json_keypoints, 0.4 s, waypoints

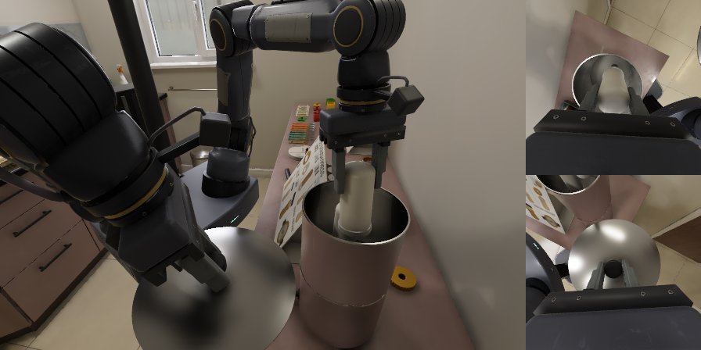R 468 -218 1202, 18 33 -93, 88 -48 0, 31. L 533 34 1207, 10 -4 -99, -68 -73 -4, 50. Base. Camera 651 -326 1445, -57 64 -52, 76 64 -5
{"right": {"points": [446.0, -257.1, 1312.8, 445.7, -205.4, 1201.6, 490.2, -229.9, 1201.6]}, "left": {"points": [520.2, 39.1, 1325.9, 508.6, 8.9, 1205.1, 556.6, 60.1, 1208.1]}, "base": [0.0, 0.0, 0.000]}

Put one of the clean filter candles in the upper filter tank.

{"right": {"points": [445.9, -257.1, 1313.3, 459.0, -212.9, 1202.1, 476.5, -222.5, 1202.1]}, "left": {"points": [542.6, 30.9, 1247.8, 522.0, 8.9, 1127.8, 563.3, 52.7, 1127.8]}, "base": [0.1, -0.1, 0.000]}
